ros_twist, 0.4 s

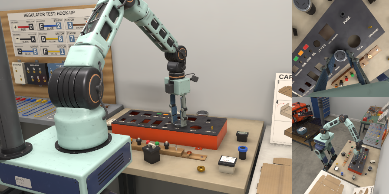R 577 -67 89, 1 -1 -100, -50 -87 0, 45. Base. Camera -578 -494 560, 86 43 -28, 43 -90 -6

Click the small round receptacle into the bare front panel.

twist: {linear: {x: 0.000, y: 0.000, z: -0.024}, angular: {x: 0.00, y: 0.00, z: 0.00}}
gripper: {position: 0.034}
cmd_vel: {linear: {x: 0.000, y: 0.000}, angular: {z: 0.000}}
